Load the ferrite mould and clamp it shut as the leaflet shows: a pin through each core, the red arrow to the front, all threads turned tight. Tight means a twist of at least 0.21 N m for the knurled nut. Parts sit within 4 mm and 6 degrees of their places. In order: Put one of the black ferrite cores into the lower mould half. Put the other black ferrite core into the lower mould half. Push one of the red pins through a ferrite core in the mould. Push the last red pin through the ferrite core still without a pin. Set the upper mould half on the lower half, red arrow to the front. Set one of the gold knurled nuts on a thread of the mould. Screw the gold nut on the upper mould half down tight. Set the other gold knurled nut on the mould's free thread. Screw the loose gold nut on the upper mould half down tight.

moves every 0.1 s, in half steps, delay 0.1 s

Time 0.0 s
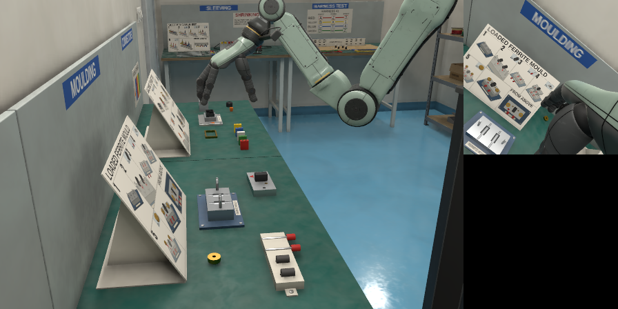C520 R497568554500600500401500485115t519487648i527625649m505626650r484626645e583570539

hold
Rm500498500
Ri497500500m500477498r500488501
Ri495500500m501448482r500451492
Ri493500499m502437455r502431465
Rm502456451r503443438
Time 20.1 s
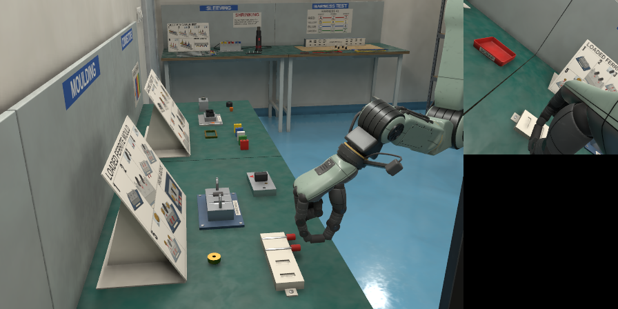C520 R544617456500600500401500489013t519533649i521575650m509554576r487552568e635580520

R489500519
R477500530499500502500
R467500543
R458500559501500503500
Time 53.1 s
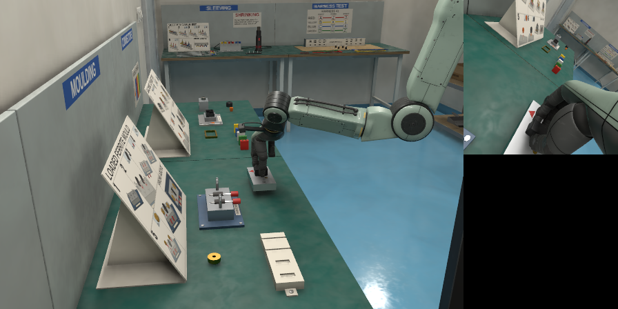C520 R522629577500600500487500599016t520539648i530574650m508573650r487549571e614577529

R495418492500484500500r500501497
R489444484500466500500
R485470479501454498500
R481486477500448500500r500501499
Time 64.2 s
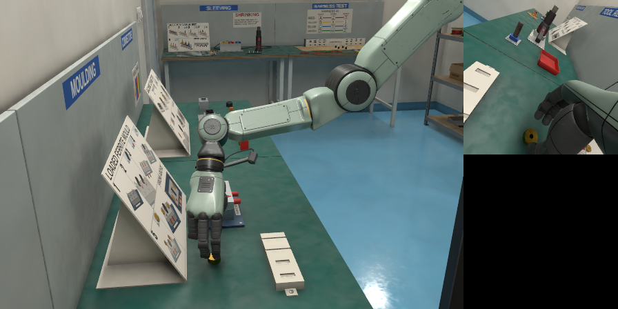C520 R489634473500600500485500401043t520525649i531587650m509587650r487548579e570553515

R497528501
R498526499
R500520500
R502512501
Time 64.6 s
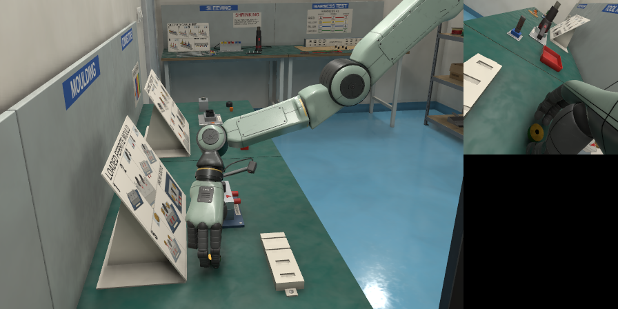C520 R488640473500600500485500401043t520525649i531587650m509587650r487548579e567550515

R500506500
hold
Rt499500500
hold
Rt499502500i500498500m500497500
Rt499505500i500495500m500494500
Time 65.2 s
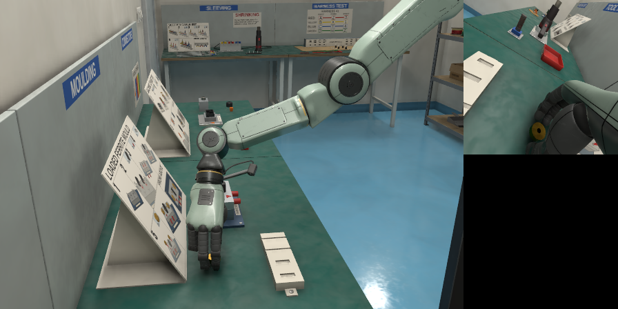C520 R489641473500600500485500401043t520525649i531587650m509587650r487548579e566549514

Ri500495500
Rt499505500i500495500m500494500
Rt500505500i500495500m500494500
Rt500505500i500495500m500494500
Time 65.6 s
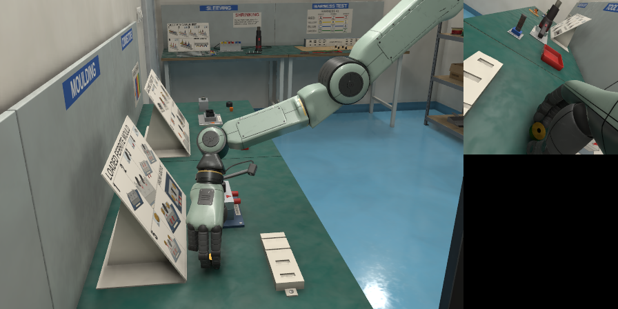C520 R489641473500600500485500401034t520528649i531581650m509581650r487548579e566549514

Rt500506500i500495500m500494500
R501502498500502500500t500506500i500494500m500499500
Rt500504500i500494500
R502502501t500506498i500498499m499496498
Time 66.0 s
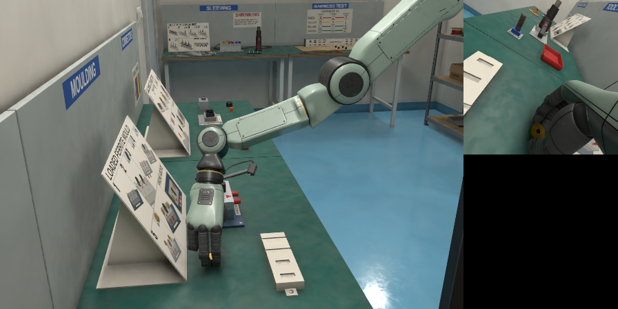C520 R488641473500600500485500401025t520531650i531576650m509575651r487548579e566549514

Rt501512497i499496498m499493498r500500498
Rt502517495i498494497m499492497r500500496
R500500500t502517495i498492497m500493497
R501490498t502517496r500500496
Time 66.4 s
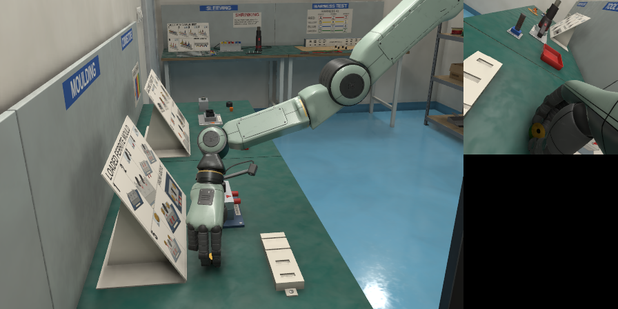C520 R489641473500600500485500401022t519533649i531575650m508573650r487548577e566550514

R501476498i499491498m500493498r500500497
R500456500t501514497i499492498m500494498r500500497
R499438502t501511497i499493498m500495498r500501497
R500424507t501513497i499492498m500494498r500501497
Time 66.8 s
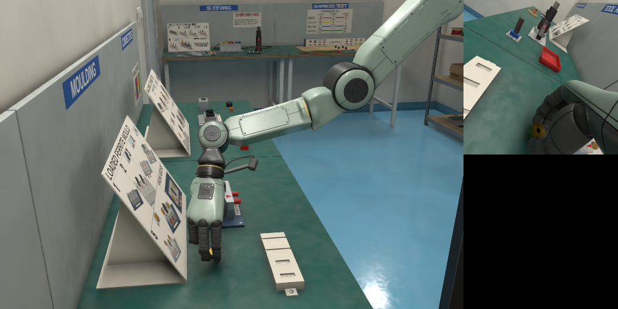C520 R489636473500600500485500401021t520534649i531576650m508573650r487548573e570553515

R501418514501504498500t501515496i499491497m499493497r500501497
R502428539501516498500t502516496m499492497r500501497
R504446568498528499500
R503470591498538499500r500502499
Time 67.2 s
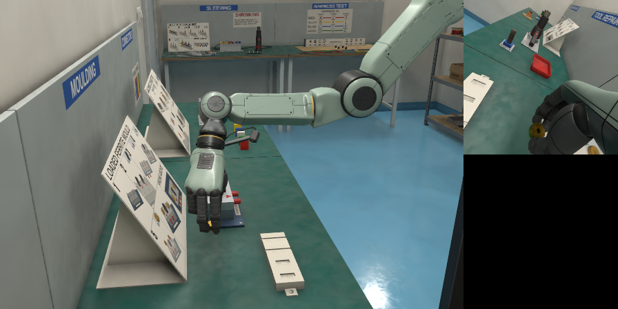C520 R489619478499600500479500402021t519534649i531575650m508573650r487550569e576558517

R502490604501542498500
R504500610501544498500
R505502608501544498500
R503502603500542500500
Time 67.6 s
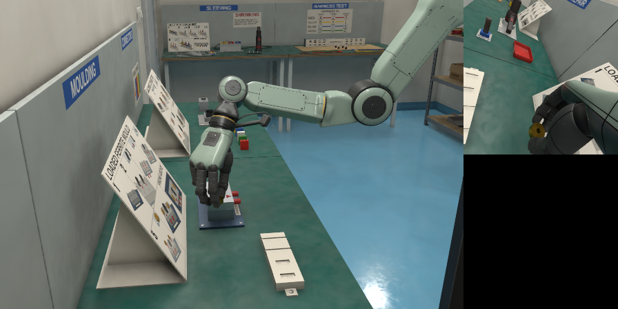C520 R490615499500600500450500413021t520534649i531575650m508572650r487552568e586566526

R503500595502540501500
R503508572503530499500
R502518548501518498500
R500520523500510500500
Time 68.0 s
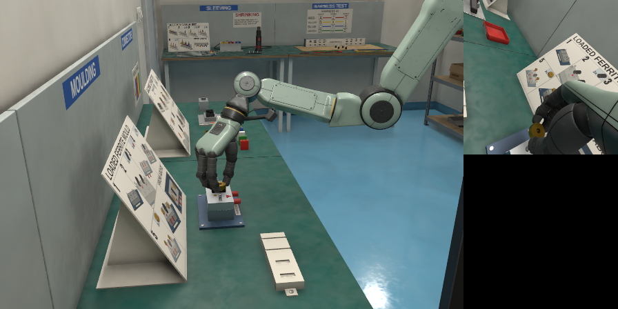C520 R491616519500600500428500431021t520534649i531575650m508572650r487552568e594569531

R499516506502504501500
R500510500
hold
hold
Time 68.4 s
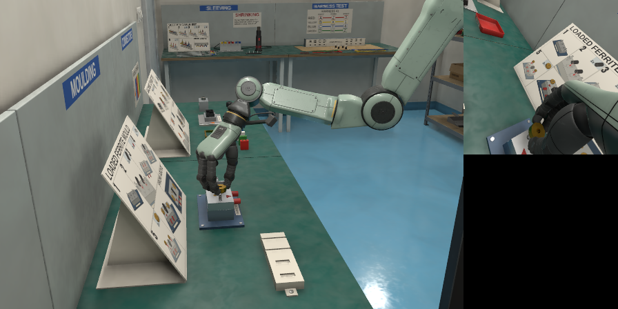C520 R491620522500600500425500434021t520534649i531575650m508572650r487552568e595570531

hold
R497506501
R497512501
R497514501t501517496m500494498
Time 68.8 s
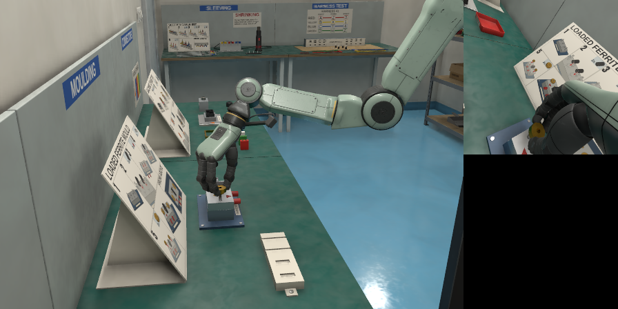C520 R491621523500600500425500434021t520534649i531575650m508572650r487552568e595570531

R500512500
R500506500
R500502500
hold
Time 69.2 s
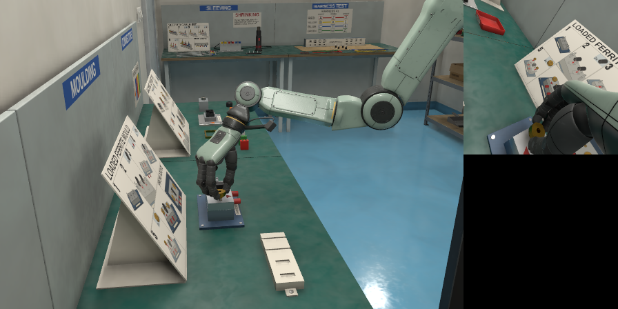C520 R491623523500600500425500434021t520534649i531575650m508573650r487552568e595570531

hold
R500506500
R500512500500504500500
R500510500500518500500
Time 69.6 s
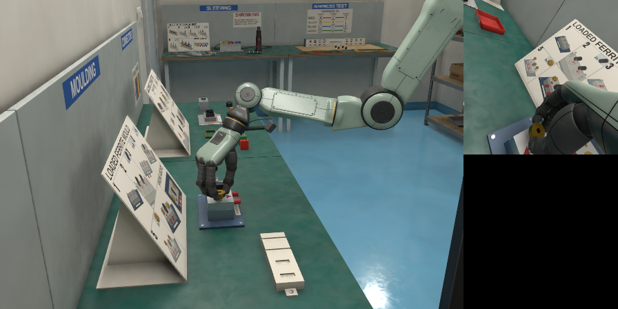C520 R491624523500600500424500434021t520534649i531575650m508573650r487552568e595570531

R500504500500534500500
R500502500500544500500
R500502500500550500500
R500502500500550500500
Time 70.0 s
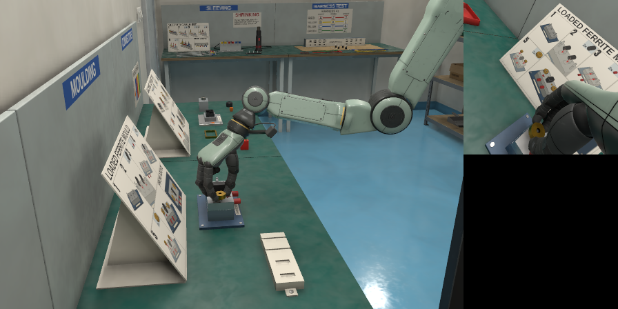C520 R491625523500600500410500457020t519534649i531575650m508572650r487552568e600572529

R500502500502546501500
R500502500502534501500
R500502500502522501500
hold
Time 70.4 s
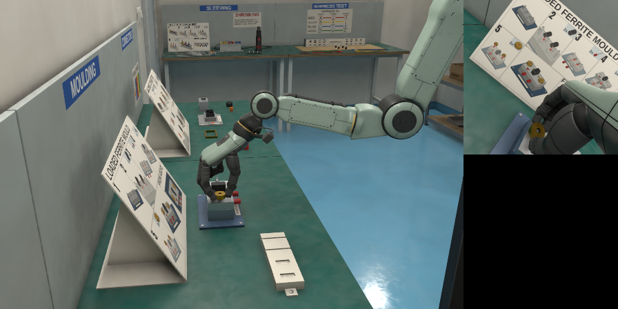C520 R491625523500600500401500486020t519534649i531575650m508572650r487552568e605574526

R500502500500502500500
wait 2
Rt501508498i499495499m500497499
Rt500501500i500499500m500499500
Rt500499500i500501500m500501500
hold
R500502500t500500499i500501500m500501500
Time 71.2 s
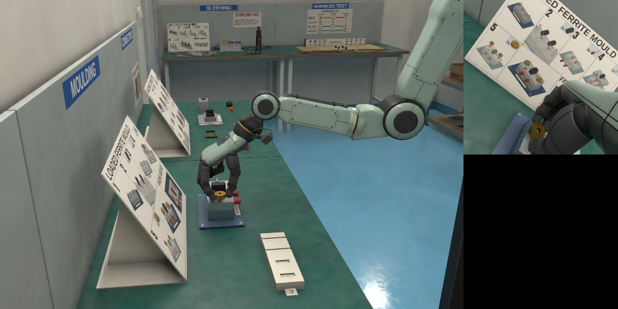C520 R491625523500600500401500489024t518532649i532576650m508573650r487552568e606575526

Rt500499500i500501500m500502500
Rt500496500i500505500m500506500r500500501
Rt501492500i500509500m500512500r500498505
Rt501494500i499508500r500497508
Rt501498500i499504500r500497508
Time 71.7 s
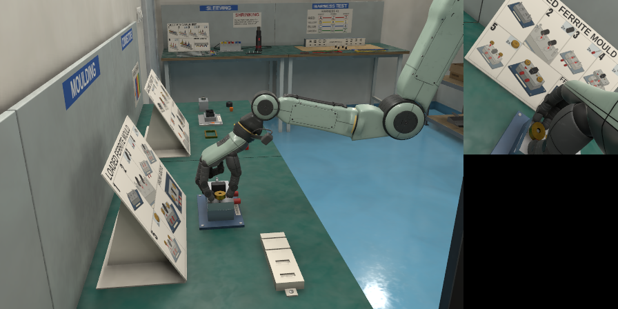C520 R491625523500600500401500489034t518528649i532582650m508580650r487551570e606575526

Rt500501500r500499506
hold
R492500498t500501500r500500502
R477500495
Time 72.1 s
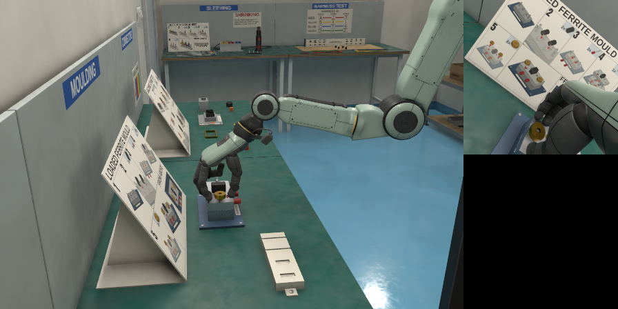C520 R491625523500600500401500489041t519526649i531586650m508586650r487548578e606575526

R472500488
R478500478
R479500473t502508499
R468500476t503513499
